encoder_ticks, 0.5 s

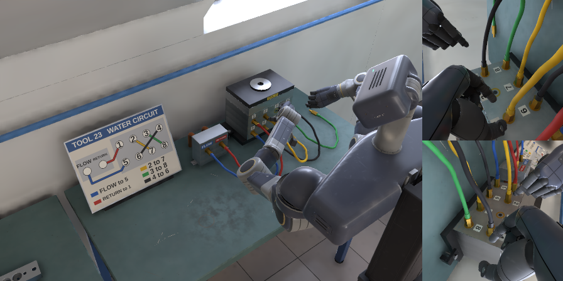R joints 34 48 14 57 47 -94 -148, 619 -433 147, 81 -6 -58, 0 99 -11, 18, tips 15 23 124, 15 71 126, 6 43 74, -10 40 66, -21 39 60. L joints -21 63 -58 47 21 -39 -39, 632 -233 145, 81 7 -58, -1 99 12, 17, tips 16 -24 124, 16 -69 125, 6 -43 68, -10 -42 60, -22 -40 55. Torso joints 656. Base. Camera -327 757 1220, 61 -43 -67, -57 -82 0
2431,2597,2203,2696,2587,981,362,18,15,23,124,15,71,126,6,43,74,-10,40,66,-21,39,60,1807,2760,1389,2584,2289,1607,1599,17,16,-24,124,16,-69,125,6,-43,68,-10,-42,60,-22,-40,55,656,0,0,2048

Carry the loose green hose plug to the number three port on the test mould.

2431,2596,2203,2698,2588,980,363,18,15,24,124,16,70,125,6,43,74,-10,40,66,-21,39,59,1815,2763,1391,2616,2287,1577,1602,18,15,-24,124,16,-70,125,6,-44,74,-10,-41,65,-21,-40,59,656,0,0,2048
